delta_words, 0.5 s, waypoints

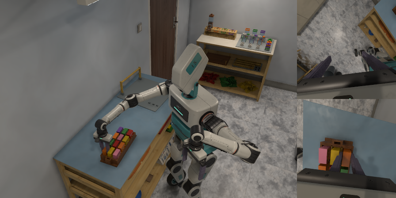R -346 1405 1218, 0 100 0, -92 -1 39, 33. L 205 1104 829, 0 100 0, -48 0 88, 128. Base. Camera 1481, -1 61 79, 100 2 0

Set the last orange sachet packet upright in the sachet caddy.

R up 18 away 2 tipaway 0 L right 0 B500500500
